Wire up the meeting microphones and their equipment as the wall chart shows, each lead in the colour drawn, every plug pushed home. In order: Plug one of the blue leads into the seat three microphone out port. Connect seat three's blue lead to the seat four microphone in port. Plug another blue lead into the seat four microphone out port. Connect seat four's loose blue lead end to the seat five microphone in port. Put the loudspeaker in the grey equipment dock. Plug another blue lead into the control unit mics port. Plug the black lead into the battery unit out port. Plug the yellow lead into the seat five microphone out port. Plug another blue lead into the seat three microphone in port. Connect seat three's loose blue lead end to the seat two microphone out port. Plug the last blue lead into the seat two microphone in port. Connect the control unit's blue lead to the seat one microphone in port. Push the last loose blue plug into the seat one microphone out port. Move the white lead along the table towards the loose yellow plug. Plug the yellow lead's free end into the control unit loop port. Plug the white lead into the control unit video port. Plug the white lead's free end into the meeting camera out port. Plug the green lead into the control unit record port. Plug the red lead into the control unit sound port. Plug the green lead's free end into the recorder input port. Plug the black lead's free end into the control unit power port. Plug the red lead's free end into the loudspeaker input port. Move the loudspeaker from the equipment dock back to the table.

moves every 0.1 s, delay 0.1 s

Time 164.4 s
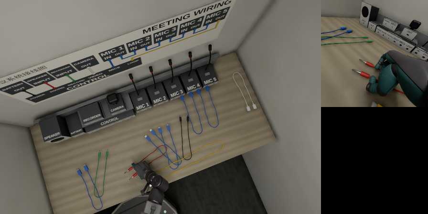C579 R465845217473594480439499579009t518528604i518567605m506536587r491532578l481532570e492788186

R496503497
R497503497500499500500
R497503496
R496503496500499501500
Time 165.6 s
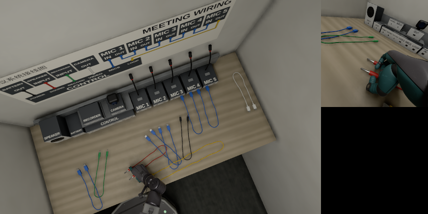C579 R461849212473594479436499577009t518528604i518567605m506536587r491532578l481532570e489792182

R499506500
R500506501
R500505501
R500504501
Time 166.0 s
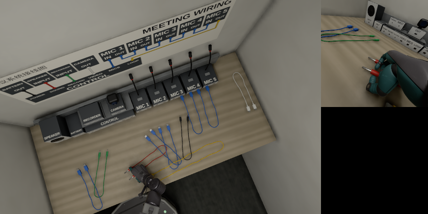C579 R461851212473594479436499577009t518528604i518567605m506536587r491532578l481532570e489794182

hold
R500503501
hold
Rt499501500
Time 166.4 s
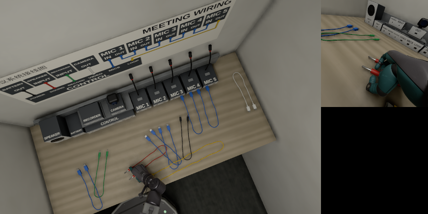C579 R461852212473594479436499577009t518528604i518567605m506536586r491532578l481532570e489794182

hold
Rm500501501
Rt499502500i499499500
Rt500505500i500496500
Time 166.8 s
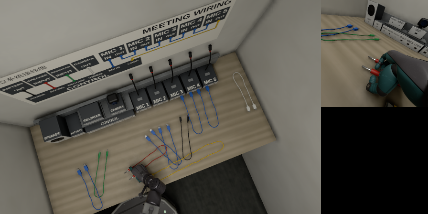C579 R461852212473594479436499577008t518528604i518567605m506536586r491532578l481532570e489794182

hold
Ri501496500
Ri501496500
Ri500496500
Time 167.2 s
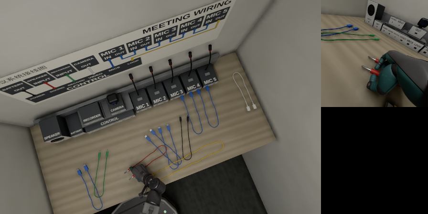C579 R461852212473594479436499577002t518532603i519563604m506537587r491532578l481532570e489794183

Rt499502500i500496499
Rt499503501i500495499
Ri500501500
Rt500506497i501493496m500499498r500499498l501500499
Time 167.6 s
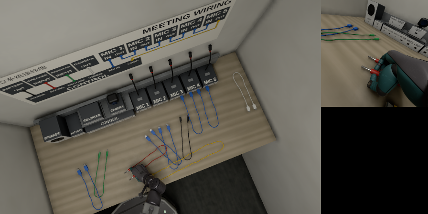C579 R461852212473594479436499577000t518534604i519559604m506537587r491532578l481532570e489794182

Rt501514492i503486490m500498496r500499496l502499496
Rt502519488i505480485
Ri504482487m500498496r500499496l502499496
Rt502521487i504482487m500498496r500499496l502500496
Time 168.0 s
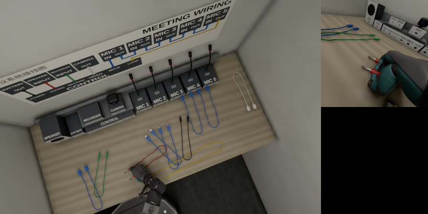C579 R461852212473594479436499577000t518535603i519558603m506535584r491531576l482531567e489794182

Ri504483488m500498496r500499496l501500496
Rm500499496r500499496l501499496
Rm500499496r500499496l501499496
Rm500499496r500499496l501499502
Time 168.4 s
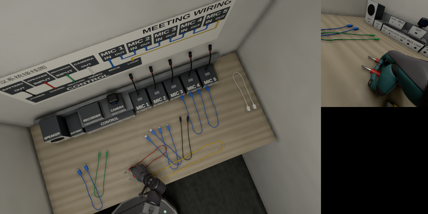C579 R461852212473594479436499577000t518536604i519558603m507533579r491530571l483530562e489794182

hold
Ri504482487
hold
hold
hold
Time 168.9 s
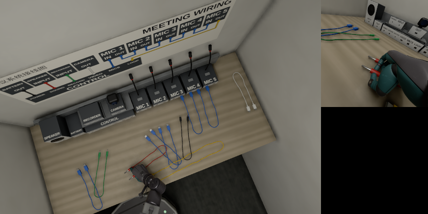C579 R461852212473594479436499577000t518536604i519558603m507532575r492529571l484529562e489794182

hold
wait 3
R499493501
R499482501
R499469500
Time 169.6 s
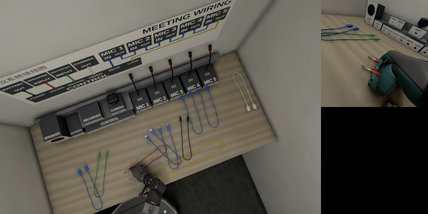C579 R461850212473594479436499577000t518536604i519558603m507532575r492529571l484529562e489791182

R500461501
R502456507499500501500
R505456512
R507454514499501501500
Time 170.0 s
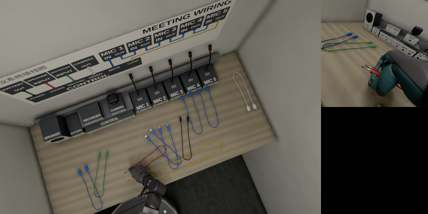C579 R461836213473594479436499577000t518536604i519558603m507532575r492529571l484529562e489781182

R507454512499501501500
R507455510499501502500
R507455508499501502500
R506455506499501501500
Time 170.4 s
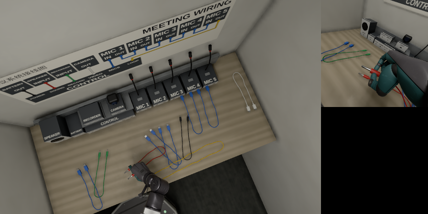C579 R464816218471593478437499578000t518536604i519558603m507532575r492529571l484529562e492766186

R505454505499501501500
R504455503499501502500
R504456502498501502500
R505455504
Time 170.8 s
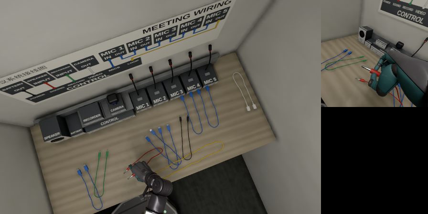C579 R466795219469592477439499579000t518536604i519558603m507532575r492529571l484529562e494747187

R506455507499501501500
R507455509499501501500
R507455509499501502500
R507454509
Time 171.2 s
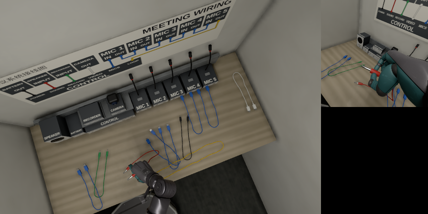C579 R469776222468592477440499580000t518536604i519558603m507532575r492529571l484529562e497733190

R506455509499501501500
R505458509499501501500
R505464508
R504471506499500501500
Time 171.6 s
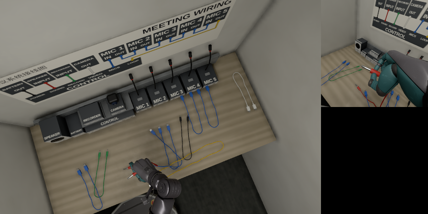C579 R472758225466591476441499581000t518536604i519558603m507532575r492529571l484529562e500719194

R503478505
R501488504499500501500
R500497502
hold
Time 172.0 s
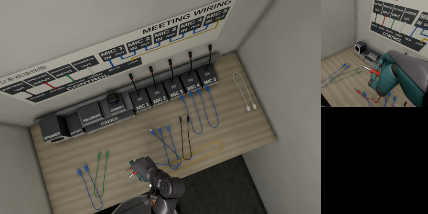C579 R473751226466591475441499581000t518536604i519558603m507532575r492529571l484529562e501714196

hold
hold
hold
hold
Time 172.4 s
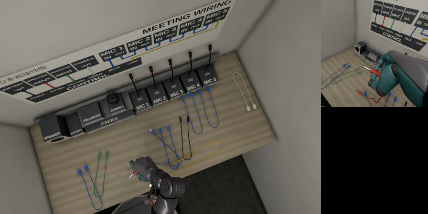C579 R473751226465591475441499581000t518536604i519558603m507532575r492529571l484529562e501714196

hold
hold
hold
hold
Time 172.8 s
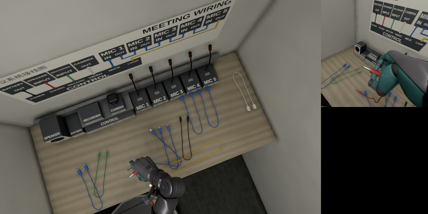C579 R473751226465590475441499581000t518536604i519558603m507532575r492529571l484529562e501714196

hold
R499490502
R497480504500501501500
R496471505499500501500
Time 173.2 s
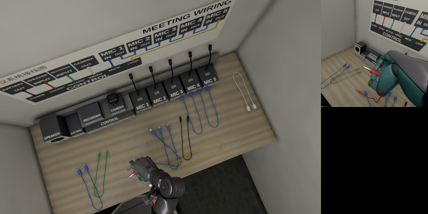C579 R473748227465590475441499581000t518536604i519558603m507532575r492529571l484529562e501711196

R496468506499500502500
R496465506499500502500
R495465506498500502500
R495464506
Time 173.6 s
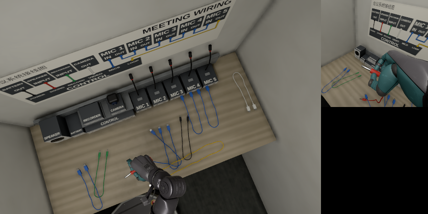C579 R471734228463589474441499581000t518536604i519558603m507532575r492529571l484529562e501699199

R495464506499500502500
R495465506499500502500
R495466506498500502500
R496466506
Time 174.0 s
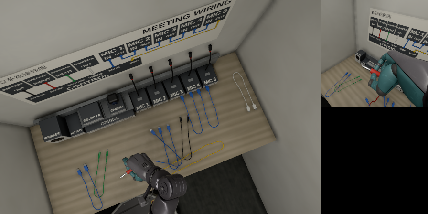C579 R469719231461588473441499581000t518536604i519558603m507532575r492529571l484529562e501687203

R496469506499500502500
R497475504
R497482504
R498490502
